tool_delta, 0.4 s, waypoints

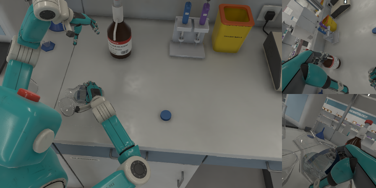R -188 736 501, -53 77 35, -3 -43 90, 63, tips 9 -13 79, 14 67 83, 3 63 83, -8 62 80, -18 61 71. L -154 508 550, 0 100 0, -76 0 -65, 63, tips 10 8 81, 14 -69 82, 3 -70 83, -8 -70 80, -19 -69 68. Camera 1720, 1 83 56, 100 -2 0

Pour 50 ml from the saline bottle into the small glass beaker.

R500498499500500500488t497521503i500489502m500490500r501494500l500500500 L500500500500500500500
